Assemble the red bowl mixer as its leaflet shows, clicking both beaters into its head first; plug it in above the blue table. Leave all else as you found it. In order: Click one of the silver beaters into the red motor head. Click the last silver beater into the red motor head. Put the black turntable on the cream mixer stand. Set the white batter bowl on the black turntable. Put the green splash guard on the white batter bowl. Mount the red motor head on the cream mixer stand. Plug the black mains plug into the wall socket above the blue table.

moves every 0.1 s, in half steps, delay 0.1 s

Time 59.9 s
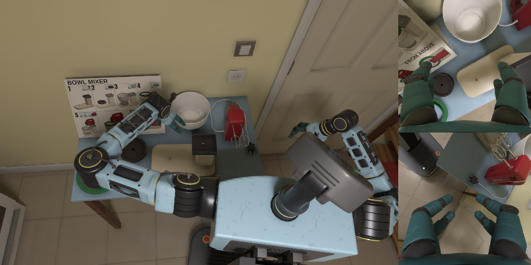C561 R611751384459590513446465577040t518472631i519528631m481528631r481472631e664724311 L472754404508595529587507452112t519566631i519434631m481434631r481566631e433687323

R550496490483548502500i500504500 L372562469475530511500
R546496491482546503500t500494500i500506500m500506500r500495500 L371564468474530512500
R543498492482546506500r500496500 L373564468475530511500
R542498490482548506500t500495500i500506500m500505500r500495500 L376566468475528511500
R540498492484548507500t500496500i500505500m500504500r500495500 L389576471478526511500
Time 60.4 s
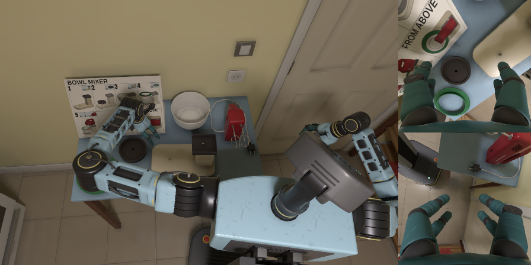C561 R620750382462591514475475594052t518465631i519534631m481534631r481466631e667722306 L446767398505599511575504434112t519566631i519434631m481434631r481566631e432687320

R540498492484548507500t500495500i500506500m500506500r500494500 L408586476481522510500
R540498492482548509500t500495500i500505500r500495500 L437584482488516508500e516536534
R539500491482548509500t500495500i500505500m500506500r500494500 L465574489
R539500491482546509500t500495500i500505500m500505500r500495500 L487548494
R539500491484546507500t500495500i500506500m500506500r500494500e501504483
